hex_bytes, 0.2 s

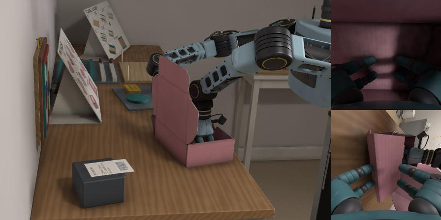R 67 588 1604, 34 57 -75, 23 -82 -52, 47, tips 19 -31 115, 19 32 116, -19 32 116, -19 -32 116. L 141 665 1434, 0 100 0, 41 0 -91, 33, tips 19 25 109, 19 -25 109, -19 -25 109, -19 25 109. Base. Camera 661, 2 34 94, 100 -6 0

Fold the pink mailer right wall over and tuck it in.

7FF8628588008008009E680081B81C8007BE8108007BD81080084D810800800800800800800B0F800800800800800800800800800800800800800800800
